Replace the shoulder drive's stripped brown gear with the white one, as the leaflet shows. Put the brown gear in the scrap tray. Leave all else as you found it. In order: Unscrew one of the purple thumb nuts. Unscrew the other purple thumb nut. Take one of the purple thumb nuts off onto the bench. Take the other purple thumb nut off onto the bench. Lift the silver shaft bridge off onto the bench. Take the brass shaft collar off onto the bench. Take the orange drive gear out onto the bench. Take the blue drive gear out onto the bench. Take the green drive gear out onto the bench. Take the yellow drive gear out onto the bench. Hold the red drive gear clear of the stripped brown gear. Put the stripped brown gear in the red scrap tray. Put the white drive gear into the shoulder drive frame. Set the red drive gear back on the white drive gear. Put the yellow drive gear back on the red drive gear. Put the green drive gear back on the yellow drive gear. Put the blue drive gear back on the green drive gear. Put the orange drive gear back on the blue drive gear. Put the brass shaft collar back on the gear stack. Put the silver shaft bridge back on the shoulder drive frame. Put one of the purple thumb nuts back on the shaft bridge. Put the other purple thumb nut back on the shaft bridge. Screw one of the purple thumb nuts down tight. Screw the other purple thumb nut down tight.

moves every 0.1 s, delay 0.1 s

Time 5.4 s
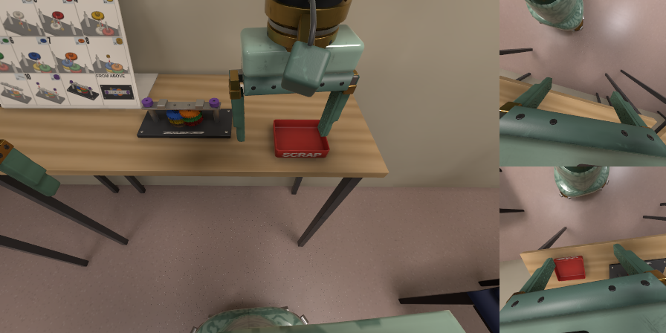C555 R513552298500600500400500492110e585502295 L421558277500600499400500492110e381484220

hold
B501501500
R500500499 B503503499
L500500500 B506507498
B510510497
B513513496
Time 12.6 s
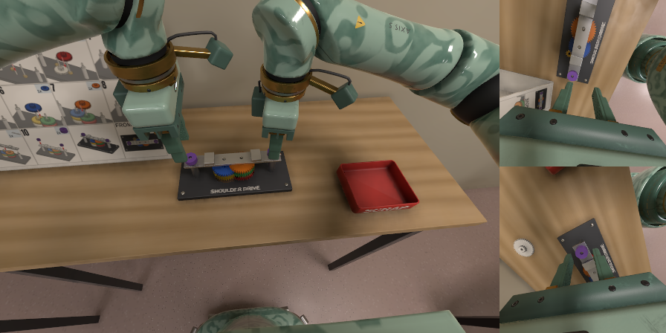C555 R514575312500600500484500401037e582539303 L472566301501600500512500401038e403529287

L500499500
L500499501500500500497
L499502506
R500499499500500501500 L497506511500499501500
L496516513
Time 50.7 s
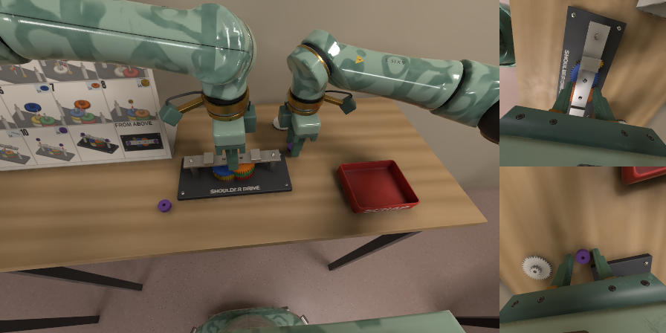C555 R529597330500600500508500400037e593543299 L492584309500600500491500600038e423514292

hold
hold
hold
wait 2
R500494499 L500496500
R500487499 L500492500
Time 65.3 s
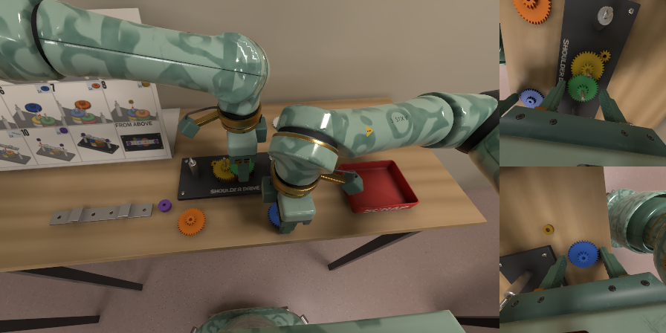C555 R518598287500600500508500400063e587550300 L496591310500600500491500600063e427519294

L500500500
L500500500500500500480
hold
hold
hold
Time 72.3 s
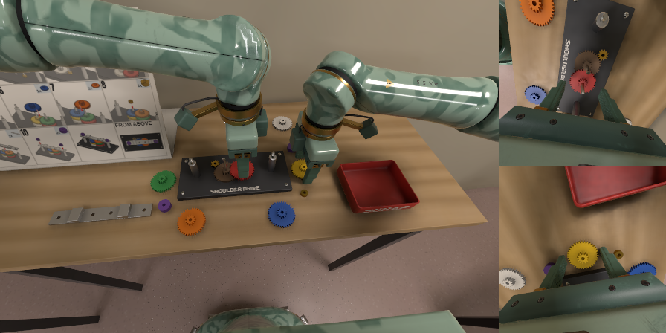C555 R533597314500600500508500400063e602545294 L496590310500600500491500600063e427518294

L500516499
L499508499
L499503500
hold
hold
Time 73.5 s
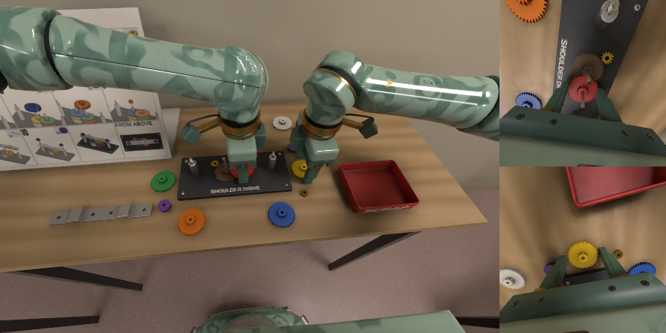C555 R533597314500600500508500400063e602545294 L496595310500600500491500600052e427522295

R500499500 L500488499
R500493499 L500481499
R500486499 L500476499
R498476500 L500475499
R494468501 L499476498
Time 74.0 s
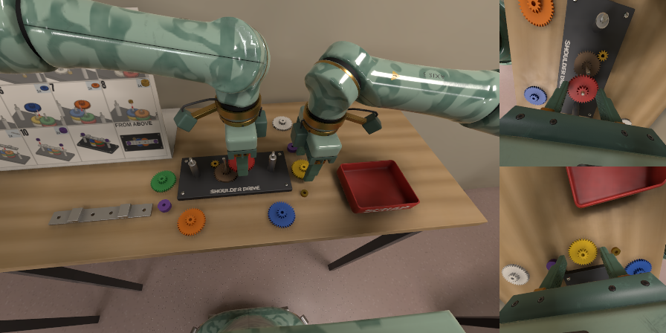C555 R533591314500600500508500400063e601542295 L496584310500600500491500600052e427515293

R484463502 L493480493
R472464503 L485485485
R460475504 L476491477
R452488503 L470497472
R449496498 L468500470
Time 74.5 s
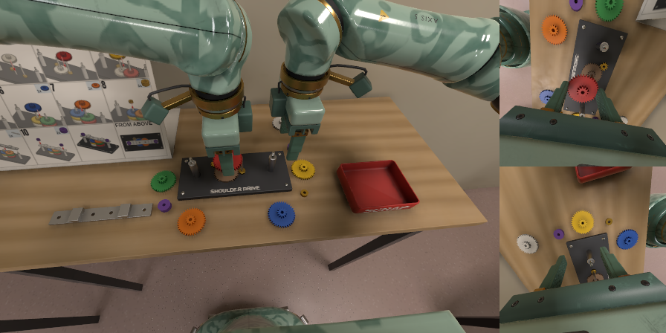C555 R516576316500600500508500400063e585533303 L487578301500600501491499600052e416509289

R449499494 L468500470
R451500490 L470500470
R455501487 L472500472
R466506489 L476500477
R477510492 L482500483
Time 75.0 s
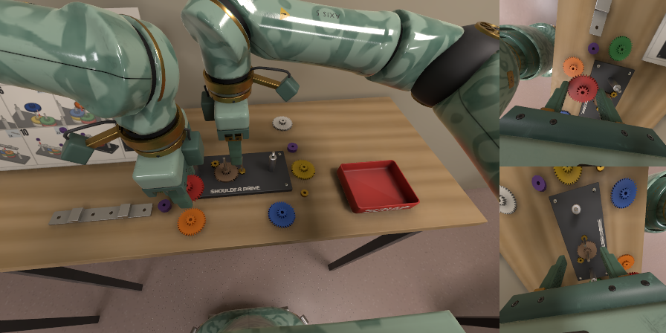C555 R491577311501600500508500400063e562533307 L471578286500600501491499600052e400507280

R489509496 L491500490
R497505498 L496500495
R500502499
hold
hold
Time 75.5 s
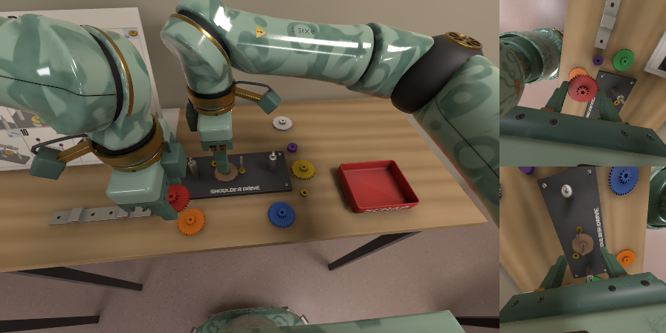C555 R488580310500600500508500400063e559535307 L468578283500600500491500600052e397507278

hold
R500513499
R500526499
R500530500
R500527499
R500518499
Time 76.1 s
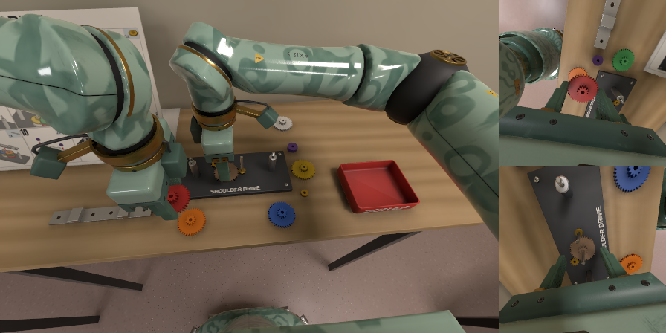C555 R488590310500600500508500400063e559543306 L468578283500600500491500600052e397507278

R501510499
hold
hold
hold
R500499500500500500480
hold
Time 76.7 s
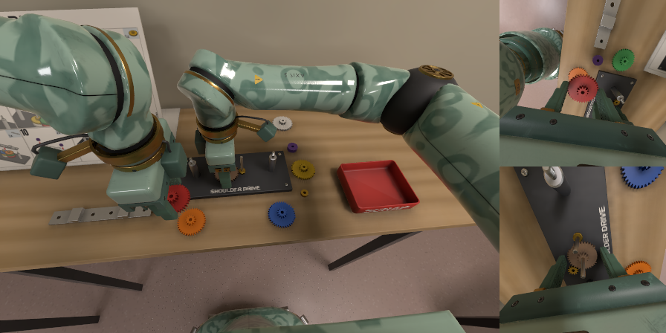C555 R488595310500600500508500400063e559545306 L468578283500600500491500600052e397507278

hold
R500500499
hold
hold
hold
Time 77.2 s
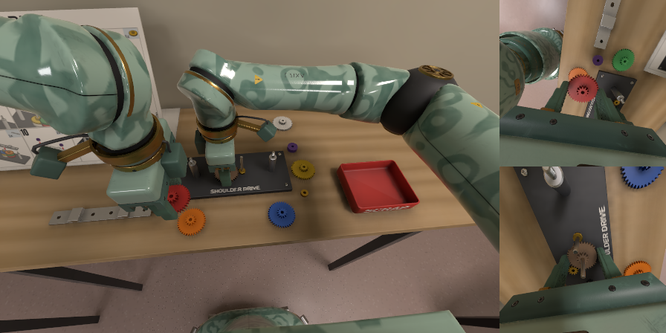C555 R488595310500600500508500400052e559545306 L468578283500600500491500600052e397507278

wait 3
R500493500
R500486500
R500479500
R500474500
R500472500
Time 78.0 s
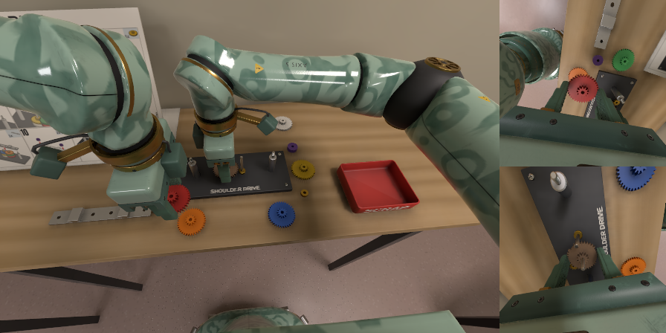C555 R488586310500600500508500400052e559540306 L468578283500600500491500600052e397507278

R502472500
R513477499
R528484497
R542492494
R551497493
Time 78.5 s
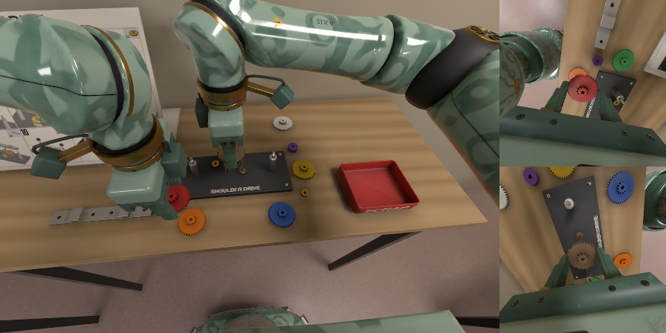C555 R499576309499600501508501400052e570533306 L468578283500600500491500600052e397507278

R554499492
R554500492
R554500492
R555500492
R555500493
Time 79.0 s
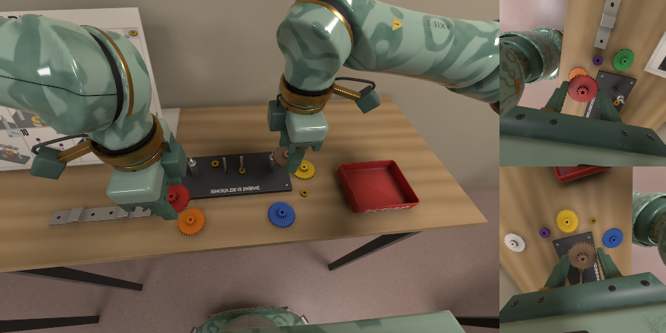C555 R528576305499600500508501400052e599534297 L468578283500600500491500600052e397507278

R555500493
R554501492
R554503492
R551511493
R544518494
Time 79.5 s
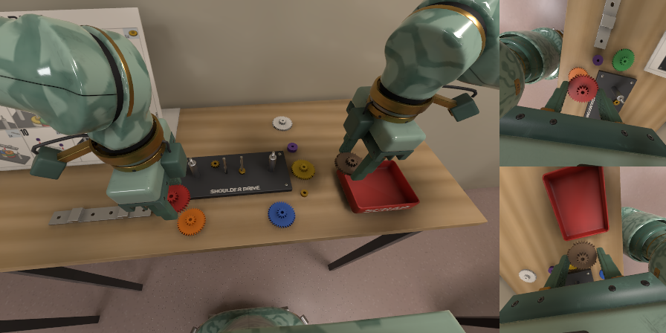C555 R555577301499600500508500400052e624534275 L468578283500600500491500600052e397507278

R529522495
R515522497
R506515499
R502507500
hold
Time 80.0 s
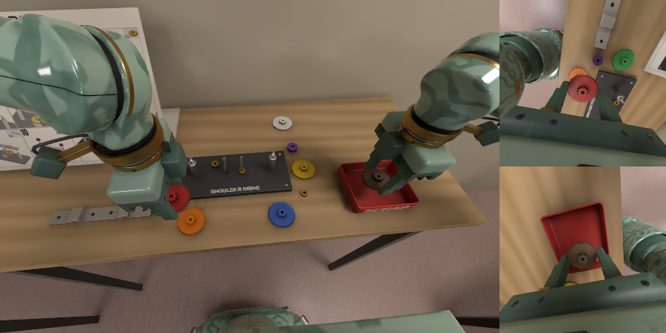C555 R566587300500600500508500400052e629537266 L468578283500600500491500600052e397507278

R500500499
hold
hold
R500507500
R500514501
R501518501
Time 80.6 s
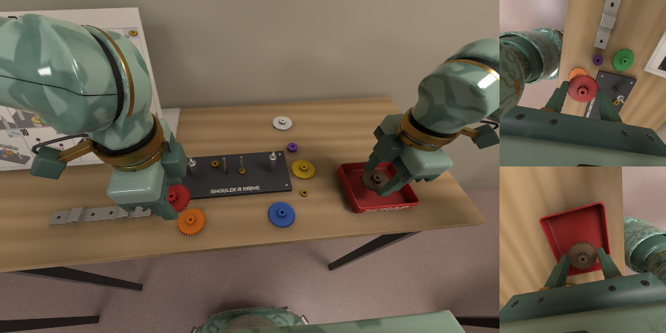C555 R566590300500600500508500400052e629539266 L468578283500600500491500600052e397507278

R501518501
R500513500
R500506500
hold
R500499499500500500510
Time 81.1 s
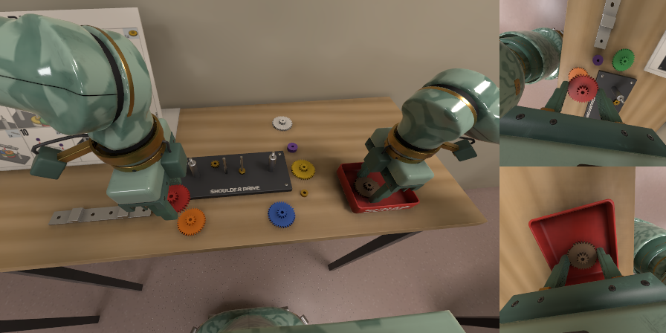C555 R566597300500600500508500400052e629541266 L468578283500600500491500600052e397507278

R500498499500500500509
R500497500
hold
hold
hold
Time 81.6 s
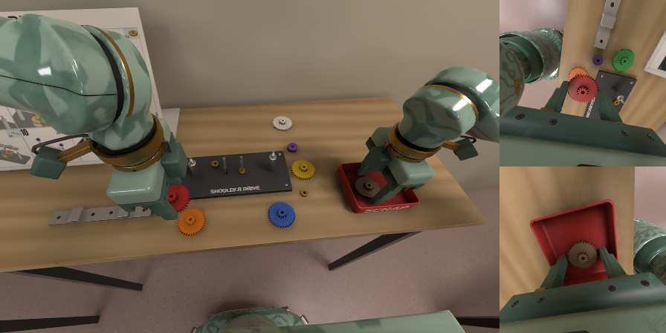C555 R566596301500600500508500400061e629541266 L468578283500600500491500600052e397507278

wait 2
R500495499
R500491499
R500486500
R500482501
R497476503
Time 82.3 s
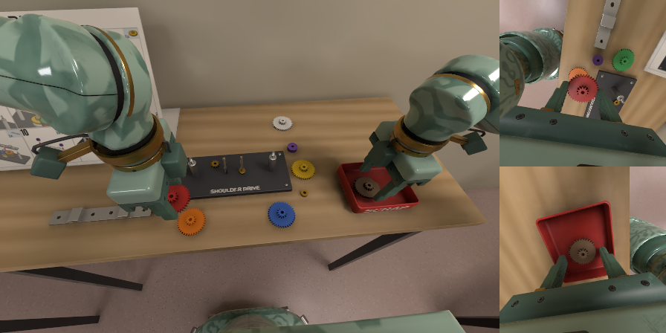C555 R566589301500600500508500400061e629539266 L468578283500600500491500600052e397507278

R493471508500500500503
R484477520
R475487531
R469494538
R468498539
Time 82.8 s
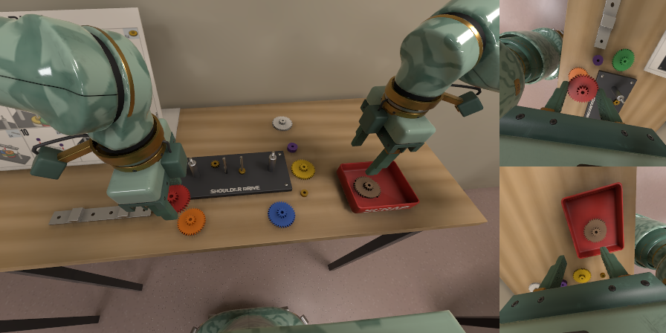C555 R554580316500600499508499400064e619536280 L468578283500600500491500600052e397507278

R468500538
R468500539
R468500540
R468501540
R468502539502500500500
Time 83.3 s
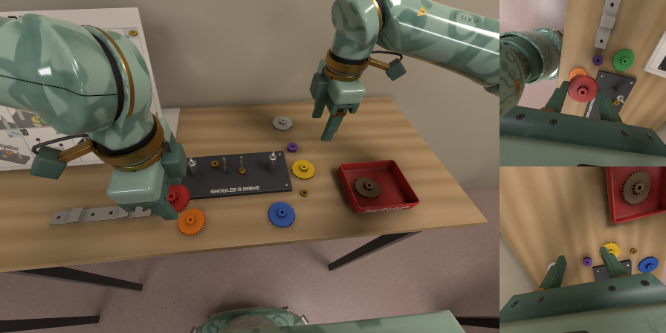C555 R539580335500600499508499400064e598535297 L468578283500600500491500600052e397507278

R469503538
R472511535
R477520530
R485524520
R493523509
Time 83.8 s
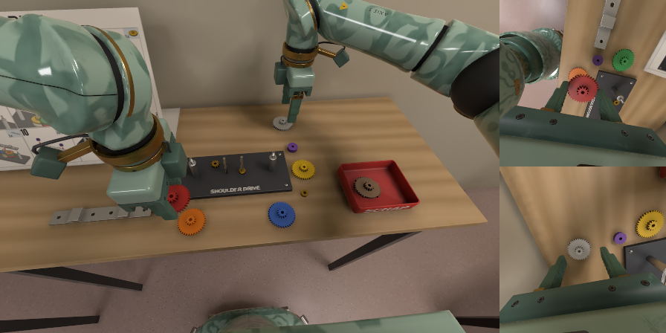C555 R525589353500600499508499400064e579537304 L468578283500600500491500600052e397507278

R498516503
R500507501
hold
hold
R501500499
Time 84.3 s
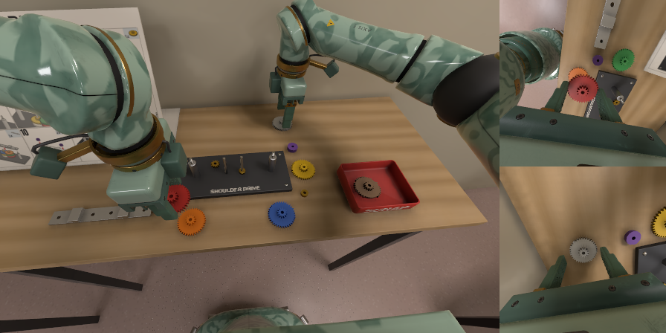C555 R525592353500600500508500400064e578540305 L468578283500600500491500600052e397507278

hold
R500501500
R499508499
R499516498
R499514499
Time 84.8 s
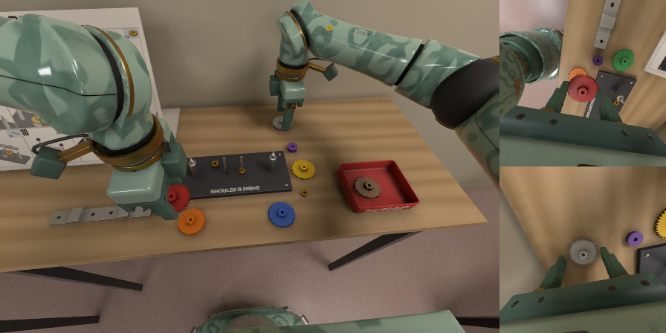C555 R525597353500600500508500400064e578542304 L468578283500600500491500600052e397507278

R499507499
hold
hold
R501499500500500500479
hold
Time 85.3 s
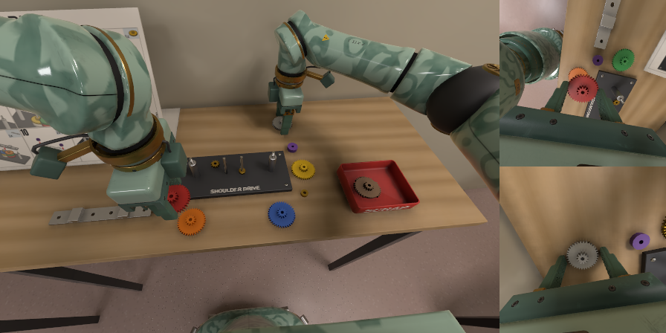C555 R525598353500600500508500400052e577543304 L468578283500600500491500600052e397507278

hold
hold
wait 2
R500493499
R499484499
R499474498
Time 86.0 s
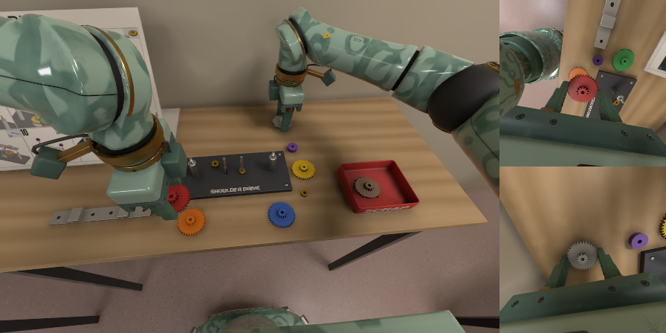C555 R524593353500600500508500400052e578542304 L468578283500600500491500600052e397507278

R497466496
R491463488
R483464479
R475474471
R470486464
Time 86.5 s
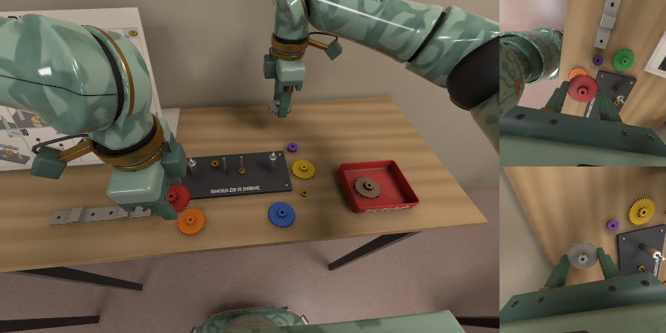C555 R517577345500600501508501400052e577532305 L468578283500600500491500600052e397507278

R468495461
R467499460
R466500460
R467499460
R469500461
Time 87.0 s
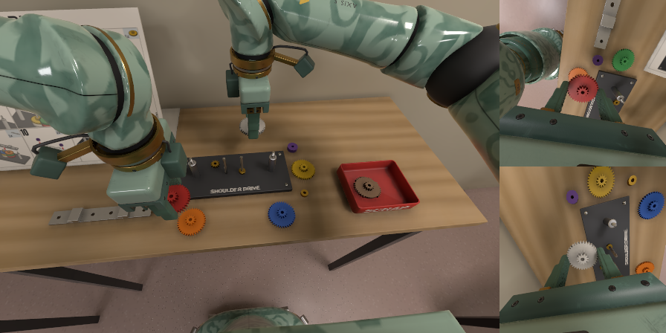C555 R499576323500600501508501400052e568533306 L468578283500600500491500600052e397507278

R471501464
R477503472
R484506480
R491505489
R497503496
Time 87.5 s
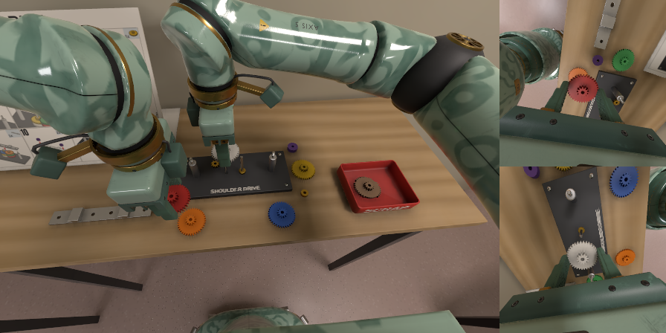C555 R488578310500600500508500400052e558536307 L468578283500600500491500600052e397507278

hold
hold
R500500499
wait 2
R500501500
R500503499
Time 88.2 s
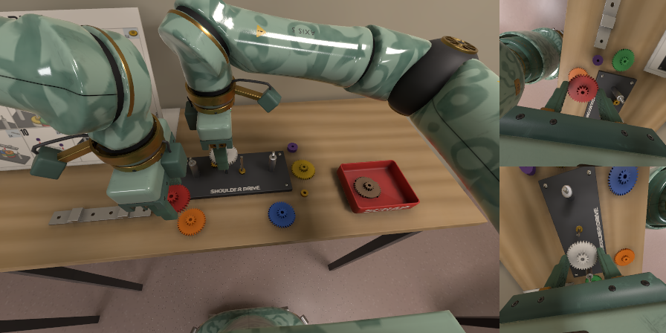C555 R488579310500600500508500400052e558537307 L468578283500600500491500600052e397507278

R501503499
R501503499
R500504499
R500505500
R500504500
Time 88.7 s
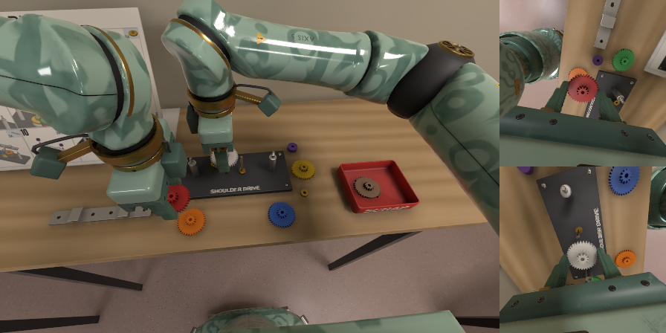C555 R488581310500600500508500400052e559538307 L468578283500600500491500600052e397507278

hold
hold
hold
R500505499
R500511499
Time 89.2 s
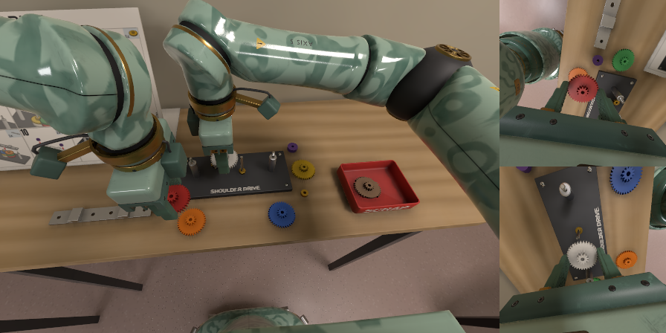C555 R488583310500600500508500400052e559539307 L468578283500600500491500600052e397507278

R500516499
R500518499
R500519499
R501518499
R500513499
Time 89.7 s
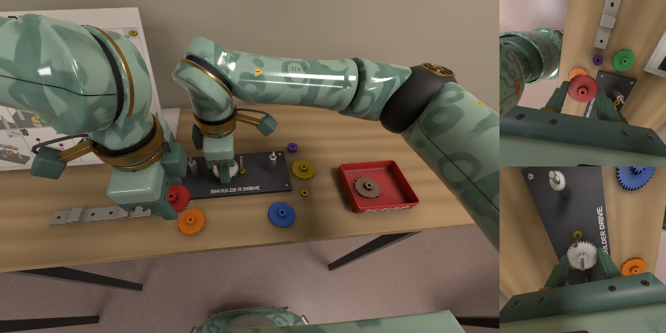C555 R488594310500600501508501400052e559546306 L468578283500600500491500600052e397507278

R500507499500500500511
hold
hold
hold
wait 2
R500493500
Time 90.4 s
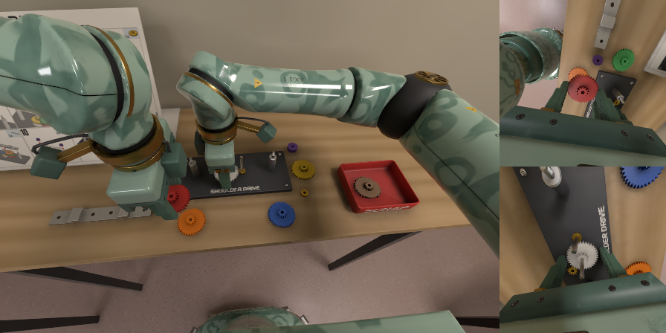C555 R488595310500600500508500400063e559547306 L468578283500600500491500600052e397507278

R500485500
R500477499
R501471500
R506468500
R514469501 L501499500
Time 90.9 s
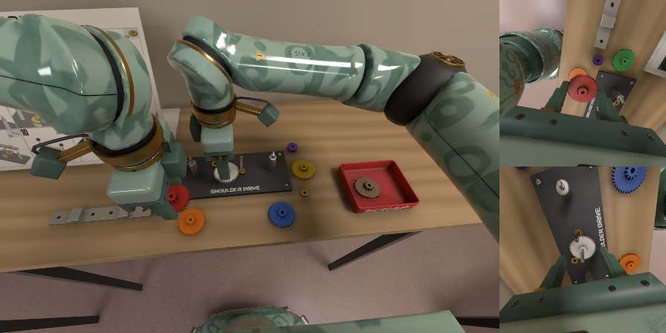C555 R490580310500600501508501400063e560538307 L468578283500600500491500600052e397507278

R531479502 L507499505
R546490505 L513499512
R553497505499500500500 L522500519
R553499505 L528500525
R553502504 L532499529
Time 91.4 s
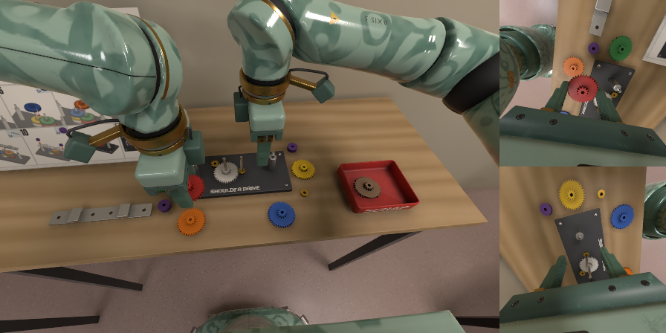C555 R512576312499600500508500400063e582535304 L477578292499600499491500600052e406508284

R551507504 L534499532
R543520504 L534499532
R533531503 L532500530
R519532501 L525503523
R508526499 L517506516
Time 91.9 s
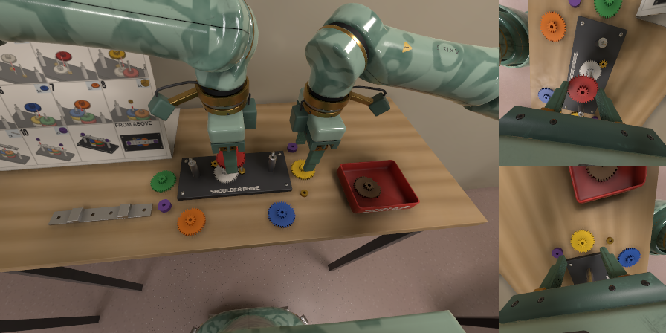C555 R533589314500600500508500400063e601541295 L495579308499600499491501600052e424510291

R502515499 L509505508
R500506499 L503503502
L500501500
hold
R500500500
hold
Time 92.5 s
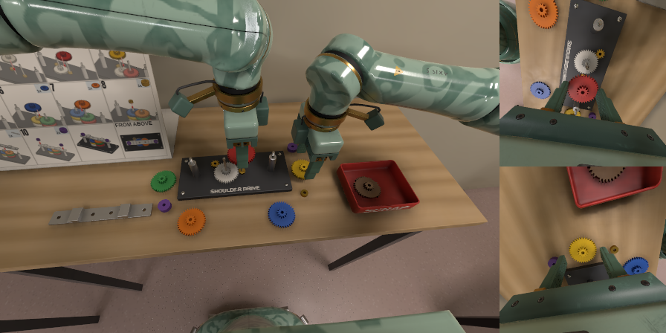C555 R533592314500600500508500400063e602543294 L496580310500600500491500600052e427512292

hold
L500501499
L500503499
L500504499
L500503499
L500504500
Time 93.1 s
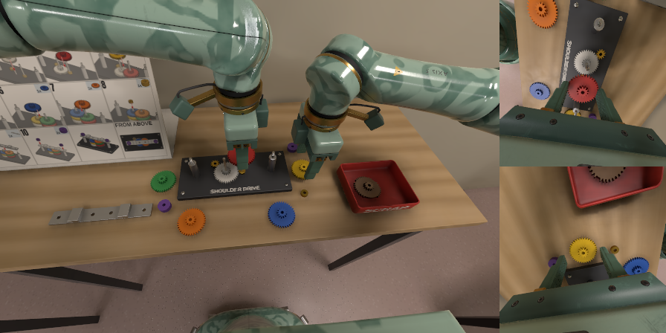C555 R533592314500600500508500400063e602544294 L496582310500600500491500600052e427513293

L500505500
hold
L499501499
hold
hold
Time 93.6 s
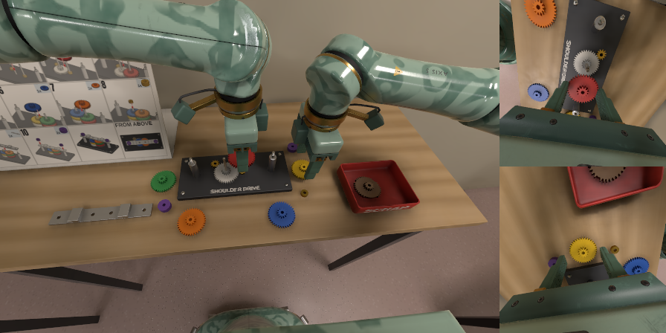C555 R533592314500600500508500400063e602544294 L496583310500600500491500600052e427514293

L500507500
R500501499 L500515500
R500509499 L500522499
R500515499 L500523499
R500513500 L500517500
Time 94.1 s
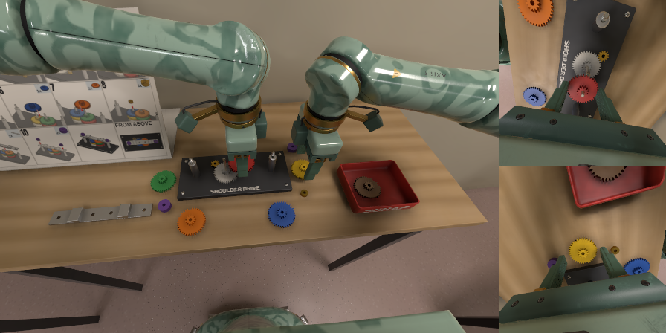C555 R533596314500600500508500400063e602546294 L496592310500600500491500600052e427520294

R500507499 L500508499
L500502499
hold
hold
R500499500500500500480 L500500500500500500511
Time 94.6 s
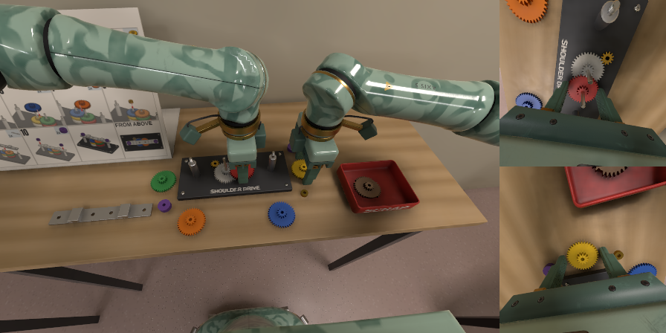C555 R533598314500600500508500400063e602547294 L496595310500600500491500600052e427521295

hold
hold
hold
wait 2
R500493499 L500494499
R499484500 L500487499
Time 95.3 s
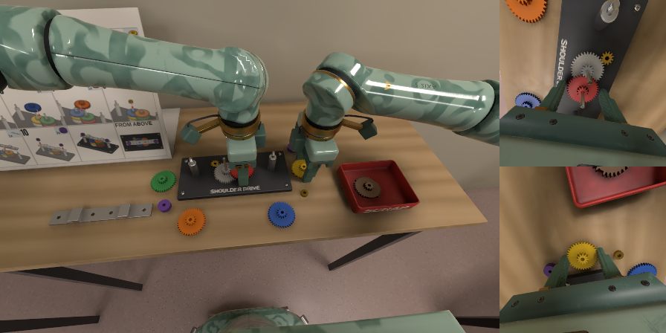C555 R533597314500600500508500400052e602546294 L496594310500600500491500600063e427521295

R498474499 L500480499
R495467499 L499476499
R485463498 L494471499
R473464497 L486470498
R461474496 L469479496
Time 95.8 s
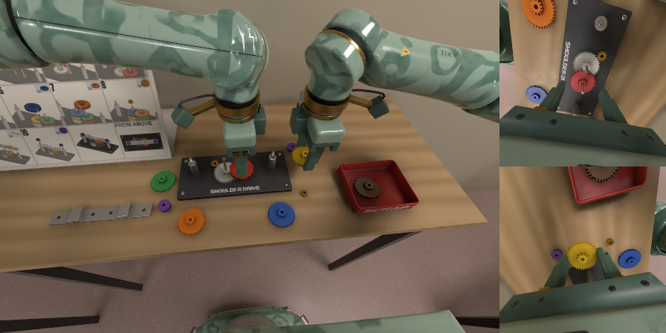C555 R526579313500600500508500400052e595537299 L493580309500600500491500600063e424512292

R454487496 L455490495
R449496495 L448497494
R449499495 L447500494
R451500495 L448503493
R455500495 L449507494
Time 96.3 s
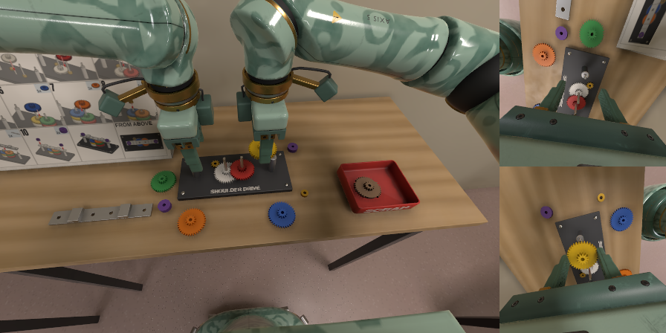C555 R502576311501600499508499400052e570534306 L469578307501600500491500600063e399513281

R464504496 L457520495
R475507498 L468531496
R488506499 L482532498
R496503499 L492526499
L498515499
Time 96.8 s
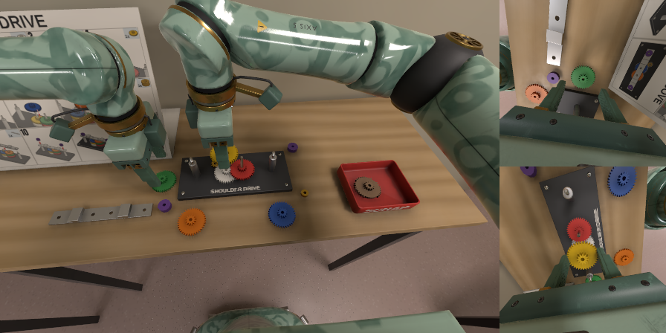C555 R488579310500600500508500400052e558536307 L452592305500600500491500600063e387523275

L500506499
R501500500 L500502500
hold
hold
hold
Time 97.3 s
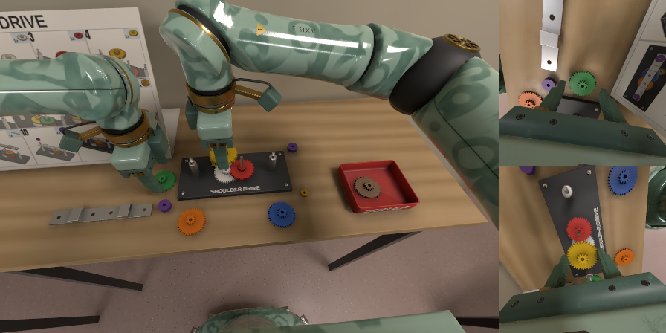C555 R488579310500600500508500400052e559536307 L452594305500600500491500600063e387524275

R500501499
R500503499
R500504499
R500503499
R500504499
R501505499
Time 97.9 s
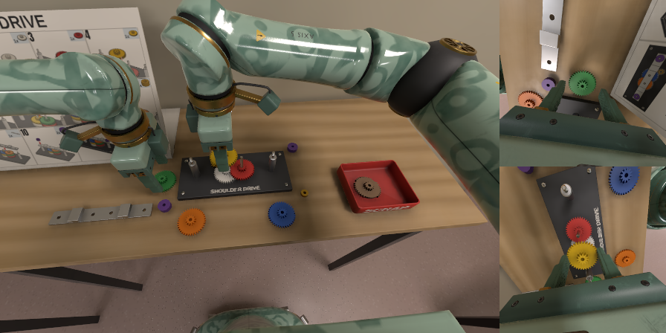C555 R488581310500600500508500400052e559537307 L452594305500600500491500600063e387524275

R500504499
hold
hold
hold
R500506500
